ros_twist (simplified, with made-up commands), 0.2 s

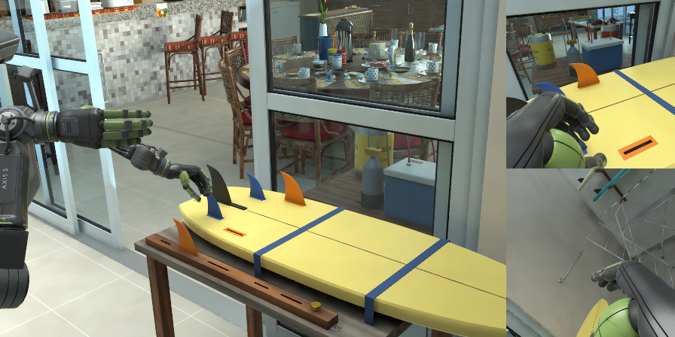R 409 -335 1355, 85 51 -13, 52 -85 11, 96, tips 15 -12 123, 21 106 124, 4 106 125, -13 107 122, -28 104 102. L 558 267 933, 44 -38 -81, -82 -53 -19, 25, tips 15 -27 125, 21 -67 125, 4 -66 125, -13 -67 122, -28 -69 109. Base. Camera 501 -1487 1630, 12 94 -33, 99 -14 -5

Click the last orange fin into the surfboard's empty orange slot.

right_twist: {linear: {x: 0.000, y: 0.000, z: 0.000}, angular: {x: 0.00, y: 0.00, z: 0.00}}
right_gripper: {position: 0.096}
right_thumb: {thumb_x: 0.000, thumb_y: 0.000, thumb_z: 0.000}
right_index: {index_x: 0.000, index_y: 0.000, index_z: 0.000}
right_middle: {middle_x: 0.000, middle_y: 0.000, middle_z: 0.000}
right_ring: {ring_x: 0.000, ring_y: 0.000, ring_z: 0.000}
right_little: {little_x: 0.000, little_y: 0.000, little_z: 0.000}
left_twist: {linear: {x: -0.144, y: -0.152, z: -0.060}, angular: {x: -0.07, y: -0.02, z: -0.06}}
left_gripper: {position: 0.025}
left_thumb: {thumb_x: 0.000, thumb_y: 0.000, thumb_z: 0.000}
left_index: {index_x: 0.000, index_y: 0.000, index_z: 0.000}
left_middle: {middle_x: 0.000, middle_y: 0.000, middle_z: 0.000}
left_ring: {ring_x: 0.000, ring_y: 0.000, ring_z: 0.000}
left_little: {little_x: 0.000, little_y: 0.000, little_z: 0.000}
cmd_vel: {linear: {x: 0.000, y: 0.000}, angular: {z: 0.00}}
